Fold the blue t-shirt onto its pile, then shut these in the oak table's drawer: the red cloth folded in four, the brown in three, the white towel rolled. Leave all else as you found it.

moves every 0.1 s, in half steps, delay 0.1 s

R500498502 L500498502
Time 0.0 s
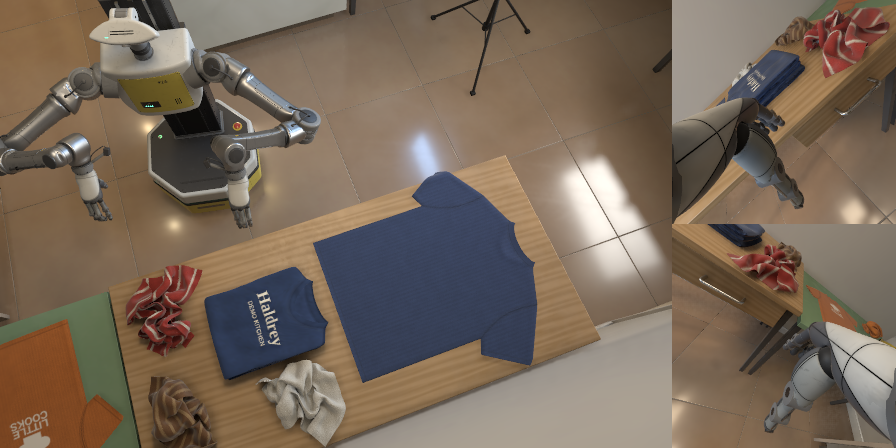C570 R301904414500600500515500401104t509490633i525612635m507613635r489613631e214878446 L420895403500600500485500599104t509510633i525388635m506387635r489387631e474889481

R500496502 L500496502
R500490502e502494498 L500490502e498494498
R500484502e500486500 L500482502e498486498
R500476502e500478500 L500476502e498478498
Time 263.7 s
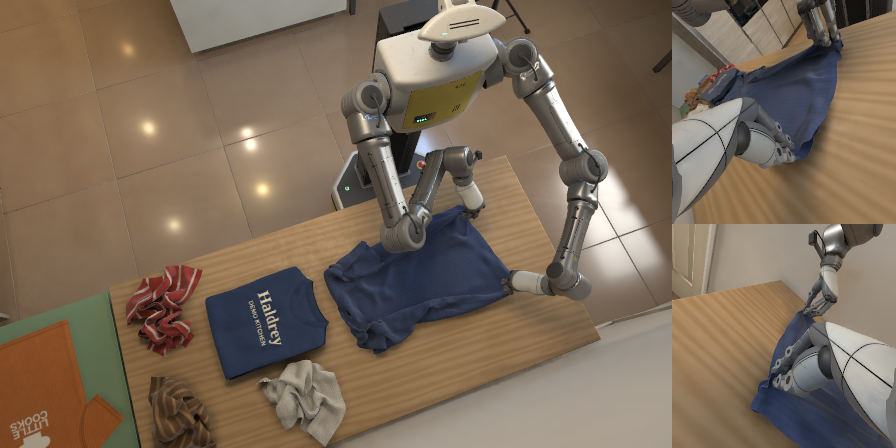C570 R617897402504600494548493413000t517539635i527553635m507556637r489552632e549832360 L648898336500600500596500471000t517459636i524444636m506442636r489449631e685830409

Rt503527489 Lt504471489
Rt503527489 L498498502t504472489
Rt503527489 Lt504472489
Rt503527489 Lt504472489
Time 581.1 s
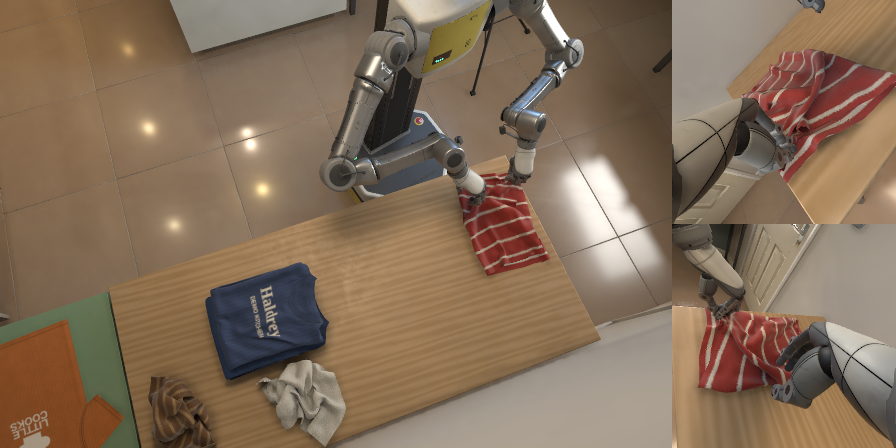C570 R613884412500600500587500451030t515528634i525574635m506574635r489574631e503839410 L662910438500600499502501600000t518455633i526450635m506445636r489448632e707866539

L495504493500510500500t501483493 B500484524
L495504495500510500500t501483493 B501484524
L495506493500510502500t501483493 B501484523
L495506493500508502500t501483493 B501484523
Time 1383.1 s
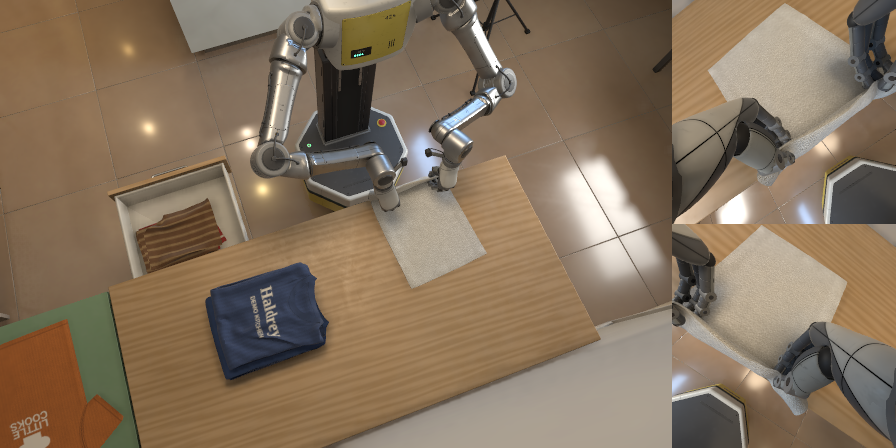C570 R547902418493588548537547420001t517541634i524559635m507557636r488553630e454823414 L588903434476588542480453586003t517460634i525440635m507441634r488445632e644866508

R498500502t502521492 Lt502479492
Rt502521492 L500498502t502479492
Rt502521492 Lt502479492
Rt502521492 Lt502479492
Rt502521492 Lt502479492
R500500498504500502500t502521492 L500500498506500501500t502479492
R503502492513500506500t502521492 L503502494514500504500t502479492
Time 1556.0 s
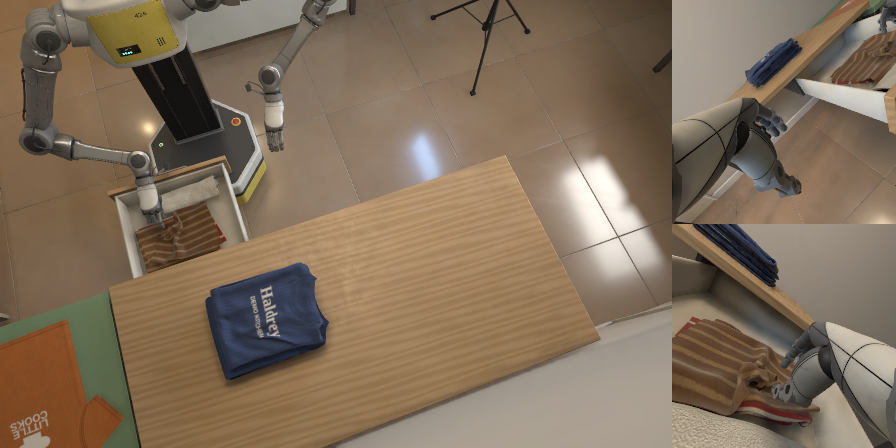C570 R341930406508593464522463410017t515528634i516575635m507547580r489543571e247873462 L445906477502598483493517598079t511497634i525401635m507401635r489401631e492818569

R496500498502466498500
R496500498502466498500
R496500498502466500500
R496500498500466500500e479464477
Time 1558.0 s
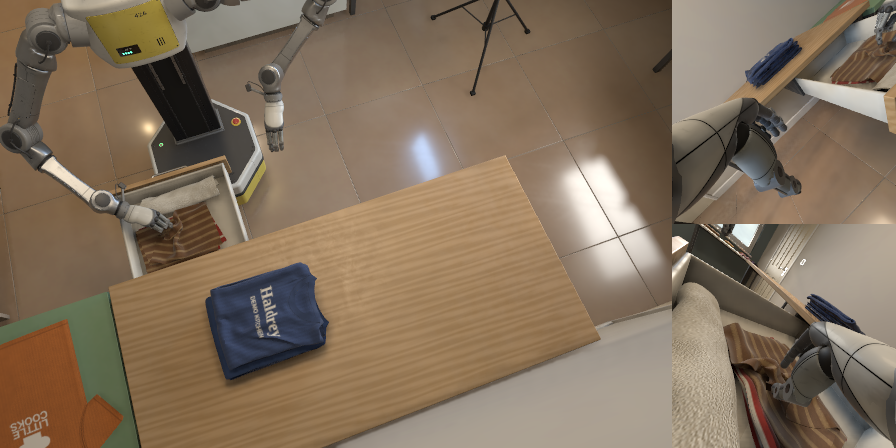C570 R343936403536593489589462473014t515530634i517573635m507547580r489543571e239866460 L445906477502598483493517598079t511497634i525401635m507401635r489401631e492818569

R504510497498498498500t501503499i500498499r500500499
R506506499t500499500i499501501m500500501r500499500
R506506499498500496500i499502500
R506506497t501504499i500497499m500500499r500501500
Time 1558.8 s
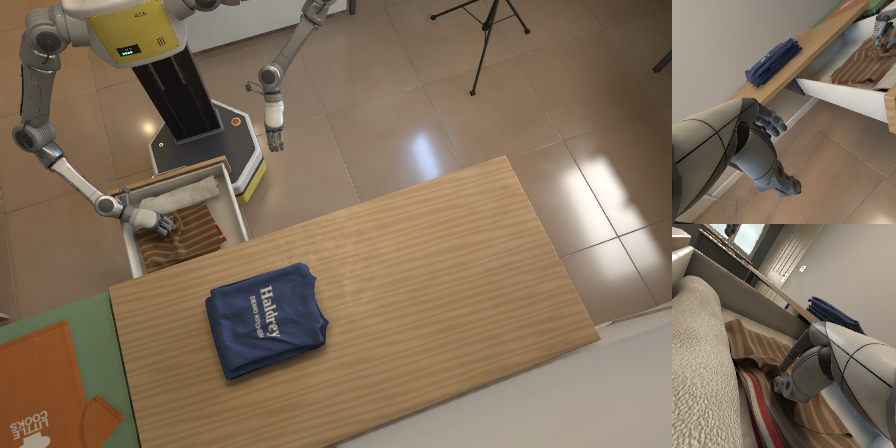C570 R345940402541591489587458476000t517541632i518564633m507547577r489543569e245873464 L445906477502598483493517598079t511497634i525401635m507401635r489401631e492818569

R500498502t499499501i500501501m500500497r500500497
Rt499498501i500502501m500500497r500500497
Rt499497501i499503501m500500497r500501497
Rt499496501i499503501m500501497
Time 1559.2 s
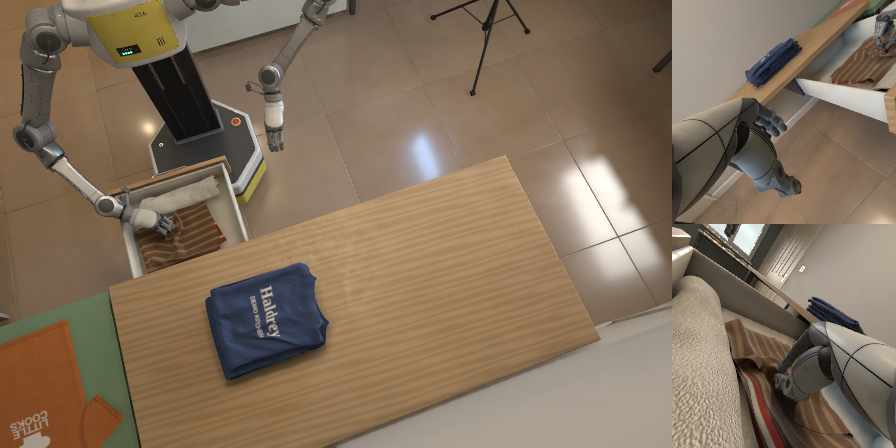C570 R346940402541591489587458476000t517543632i518562633m507547573r489543565e245873464 L445906477502598483493517598079t511497634i525401635m507401635r489401631e492818569

Rt499496501i499503501m500501500r500501500
Ri499503501m500500502r500500502
Rt499497501i499503501m500499504r500500503
Rm500499504r500500503
Rr500500503
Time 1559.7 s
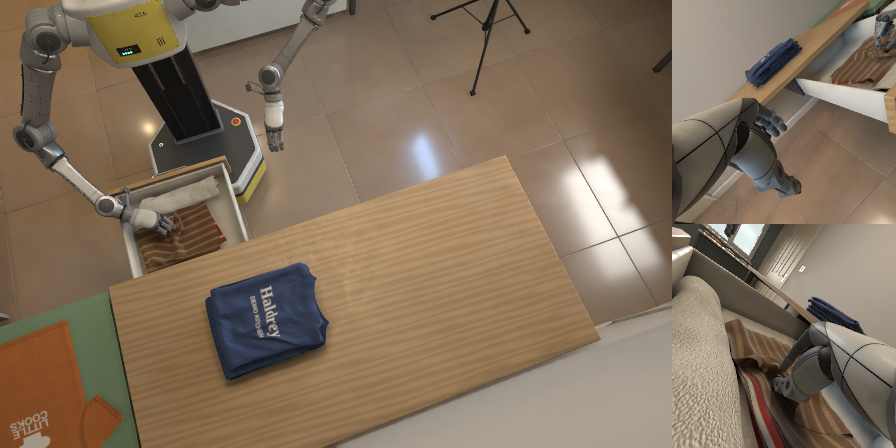C570 R346940402541591489587458476004t516537634i517568635m507547575r489544566e245873464 L445906477502598483493517598079t511497634i525401635m507401635r489401631e492818569

R502500500m500500503
R506500499r500499502
R506498499
R504498498i500501500m500500501r500500502
R504500498m500500501
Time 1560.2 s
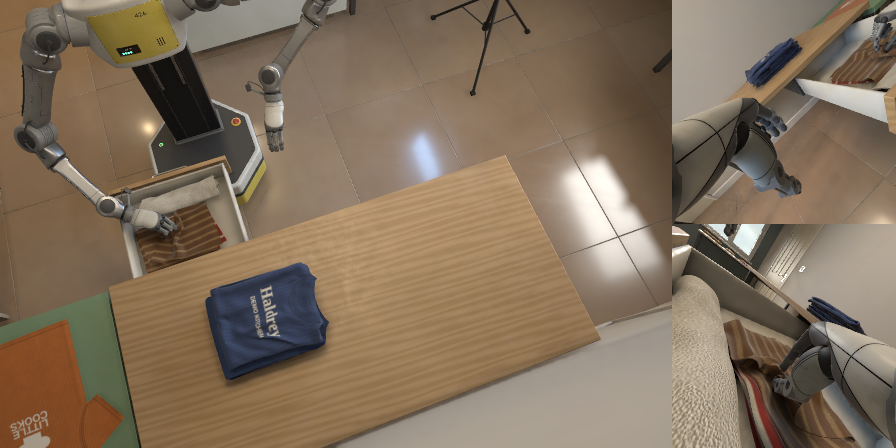C570 R347940401541591489587458476004t516537634i517568635m507547577r489543569e246873464 L445906477502598483493517598079t511497634i525401635m507401635r489401631e492818569

R506500499t500502500i500498500
R502500500t500507498i501493498m500501500r500500499
R500502502500500498500t501513496i502487496m500500497r500500497
Rt501515495i502485495
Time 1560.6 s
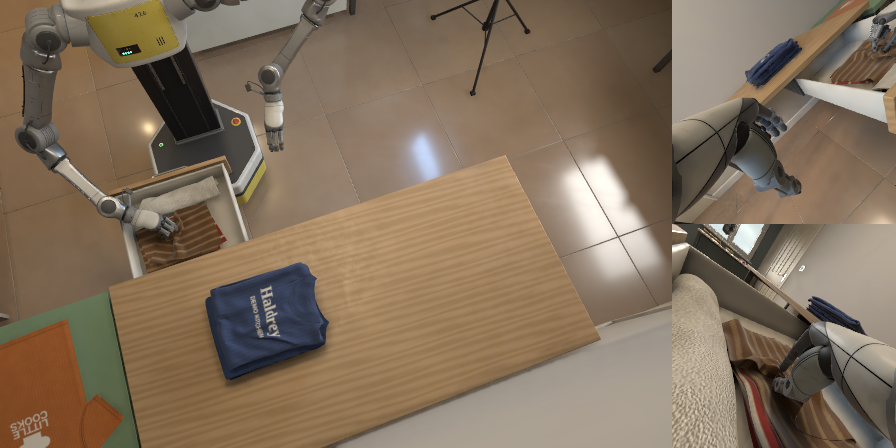C570 R348940401541591489587458476001t517539634i517566635m507547578r489544570e247873463 L445906478502598483493517598079t511497634i525401635m507401635r489401631e492818569

R500508504500500498500t500511497m500500497r500500497
R499510506t500510496i501491497m500500497r500500497
R499512510t501511496m500500497
R499514510t501511496i502490497m500500497r500501497
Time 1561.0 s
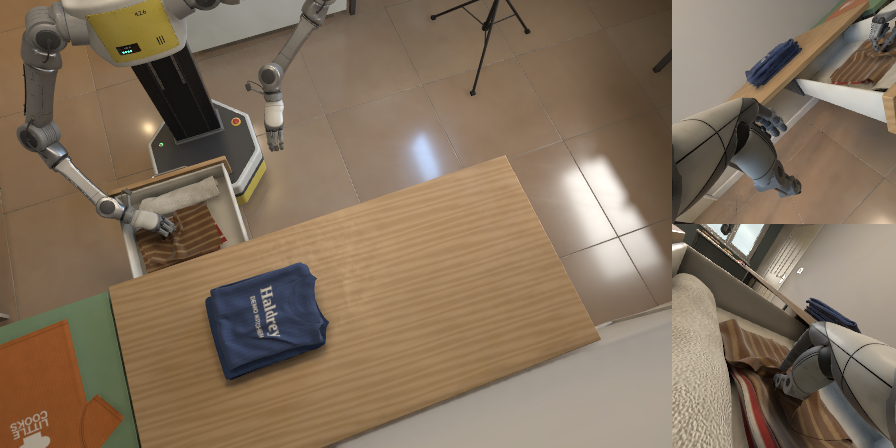C570 R347939400542590487587456476000t518544633i518561633m507547574r489544566e248874464 L445906478502598482493518598079t511497634i525401635m507401635r489401631e492818569

Rt501511496m500500497r500501497
R498502498500500500500t501511496m500500497 L498500496
Rt501512496i502489496m500500497r500501497
Rt501512496m500501498
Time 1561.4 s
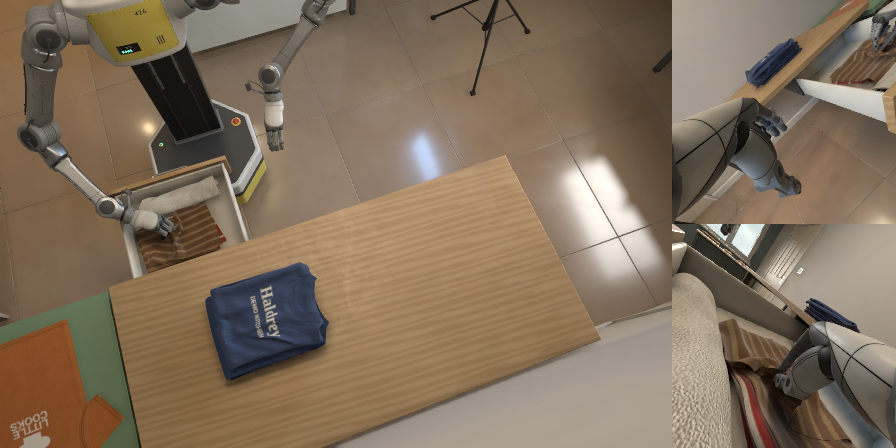C570 R347939400542590487587456476000t517543633i518560634m507547571r489545562e248874464 L445907478502598482493518598079t511497634i525401635m507401635r489401631e492818569

Rt501512496i501489496m500501498r500501498
Rt501512496m500501499
R498498500500500500500t501512496r500501500
Rt501513496
Rt501513495
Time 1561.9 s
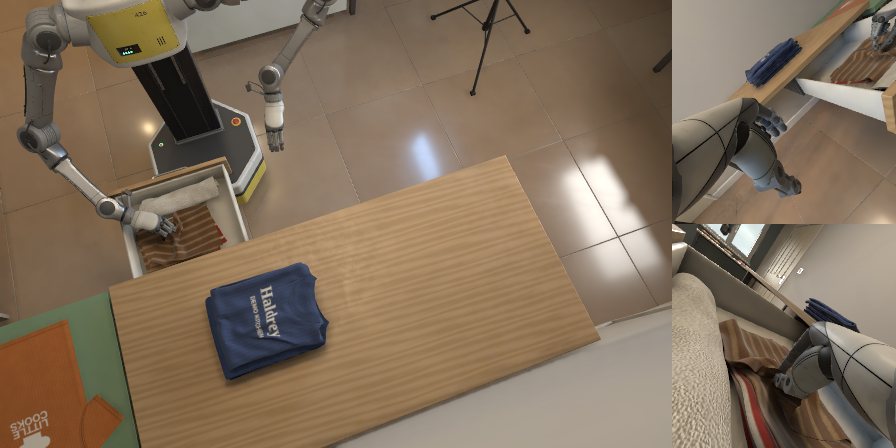C570 R348939399542590487587456476000t517543633i518560634m507548568r489546560e248874464 L445907478502598483493517598079t511497634i525401635m507401635r489401631e492818569

Rt501513495i502488495
Rt501513495
Rt501513495
Rt501513495
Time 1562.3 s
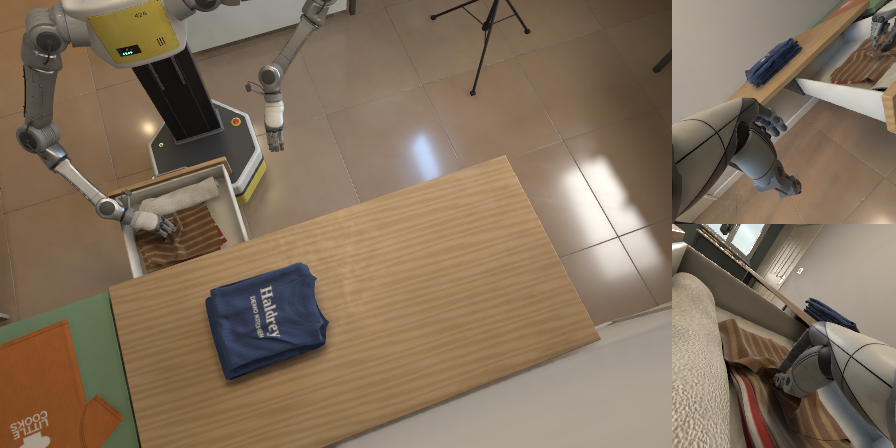C570 R347939399542590487587456476000t518544633i518561634m507548568r489547560e247874464 L445906477502598483493517598079t511497634i525401635m507401635r489401631e492818569

Rt501513495
Rt501513495
Rt501513495
Rt501513495
Rt501513495
Rt501513495
R500498502t501513495
Rt501513495
Rt501513495
Rt501513495
Rt501513495
Rt501513495
R498496502502500502500t501513495
R496492503503500506500t501513495
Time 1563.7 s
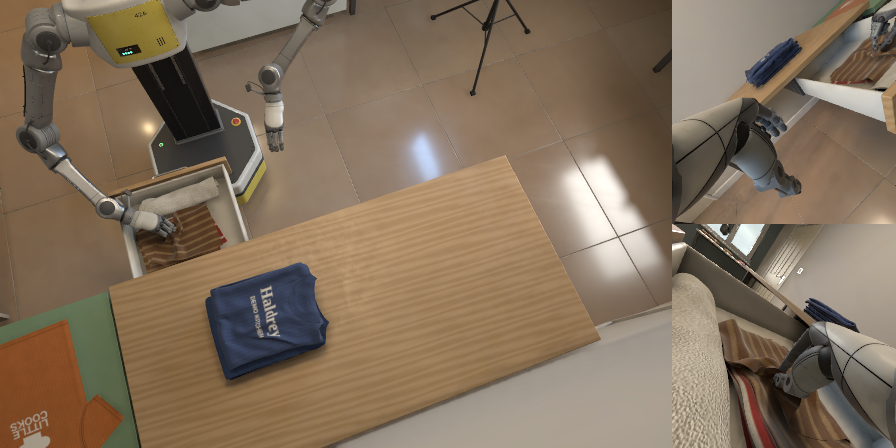C570 R347939399542590487587456476000t518544633i518561634m507548568r489547560e247874464 L445907477502598483493517598079t511497634i525401635m507401635r489401631e492818569

R495490505503500508500t501513495
R493490505503500508500t501513495
R493490505503500508500t501513495
R494488503503500508500t501513495
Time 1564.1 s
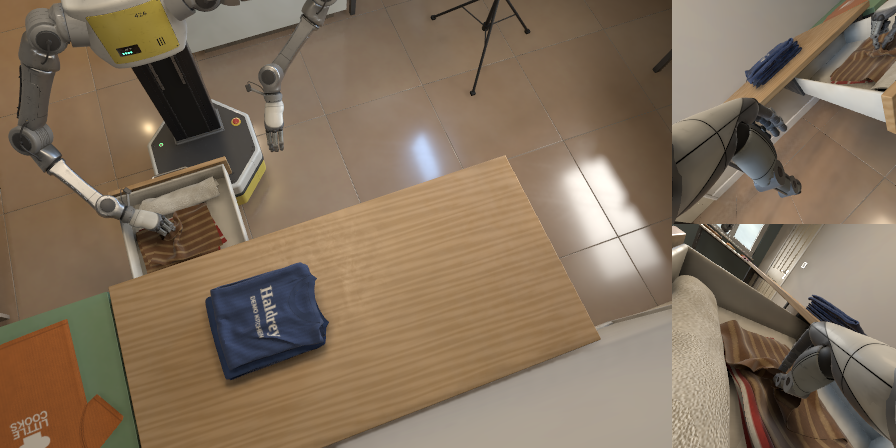C570 R347938400537592489589462475000t518544633i518561634m507548568r489547560e244869459 L445907477502598483493517598079t511497634i525401635m507401635r489401631e492818569

R489488505505500509500t501513495
R487490507505502509500t501513495
R485490506503504508500t501513495
R485490506503504508500t501513495
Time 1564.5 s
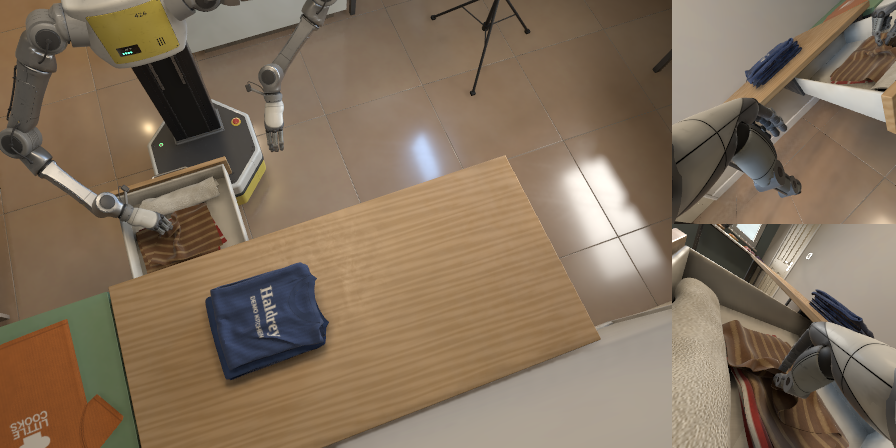C570 R344936401530595491591468473000t518544633i518561634m507548568r489547560e241861452 L445907477502598483493517598079t511497634i525401635m507401635r489401631e492818569

R485490508503504508500t501513495
R485490508501504508500t501513495
R487494505t501513495
R494496501502500502500t501513495
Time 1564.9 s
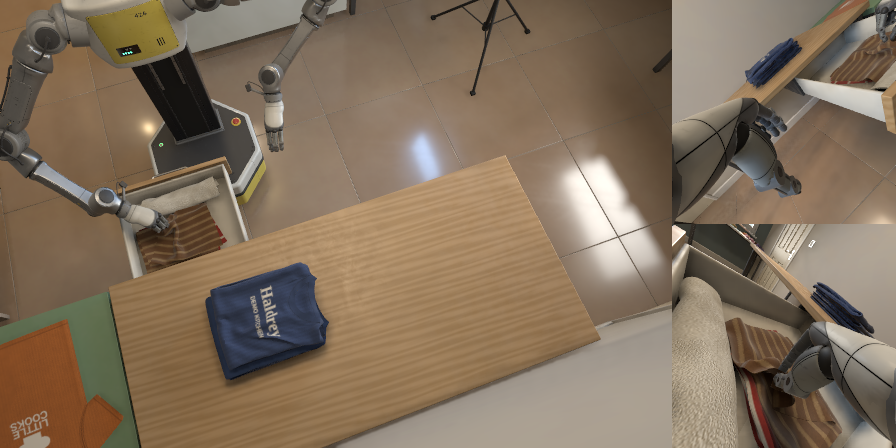C570 R341934402524597492592475470000t518544633i518560634m507548568r489547560e238852445 L445907477502598483493517598079t511497634i525401635m507401635r489401631e492818569

Rt501513495
Rt501513495
Rt501513495
R500498502t501513495
R493498505500502502500t501513495
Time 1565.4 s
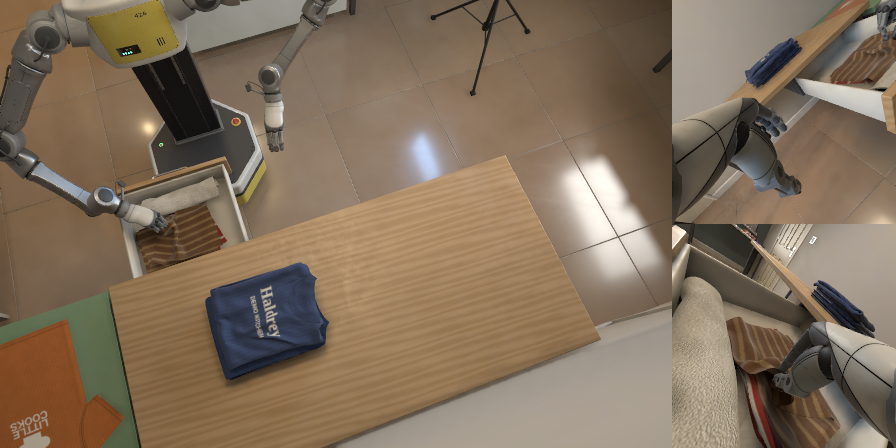C570 R340934402523597492592476469000t518544633i518560634m507548568r489547560e237850444 L445907477502598483493517598079t511497634i525401635m507401635r489401631e492818569

R483500508502504504500t501513495
R479500510502502504500t501513495
R478500512502502504500t501513495
R478500512503504506500t501513495
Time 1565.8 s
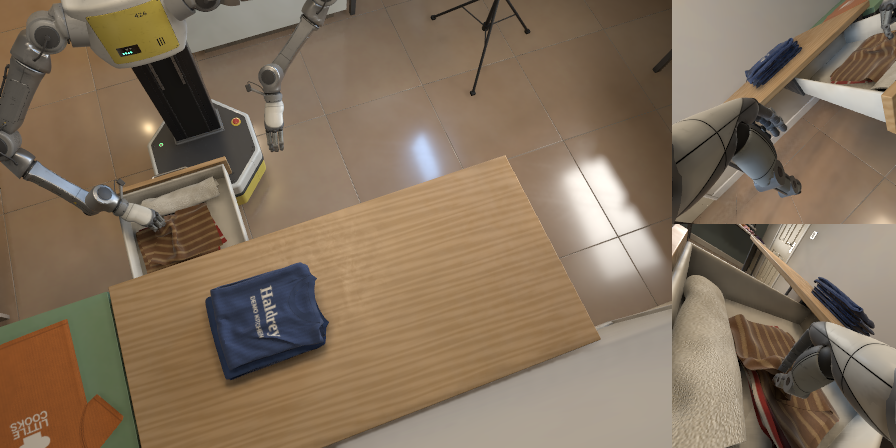C570 R337934404520598493592479468000t518544633i518560634m507548568r489547560e235845442 L445907477502598483493517598079t511497634i525401635m507401635r489401631e492818569

R479500510503504506500t501513495
R477500509502502504500t501513495
R479502510502502504500t501513495
R479502510t501513495
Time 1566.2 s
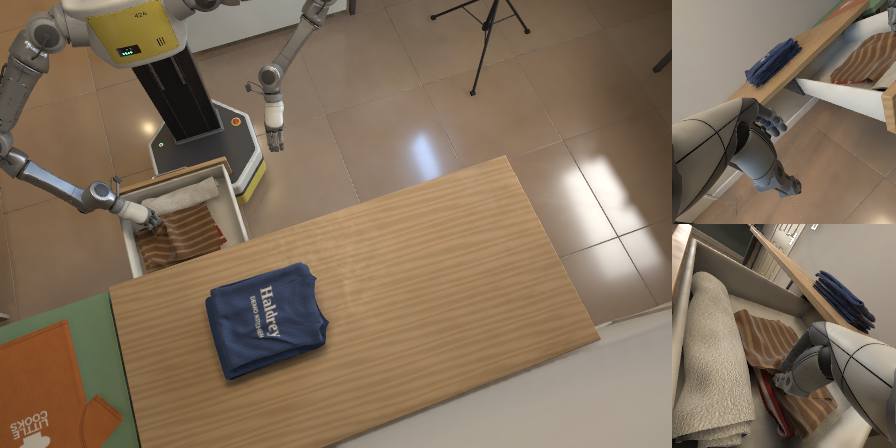C570 R333934406517598494592482465000t518544633i518560634m507548568r489547560e234841440 L445907477502598483493517598079t511497634i525401635m507401635r489401631e492818569

R479502508502502502500t501513495
R479504510502504504500t501513495
R481502508t501513495
R485502504500502502500t501513495
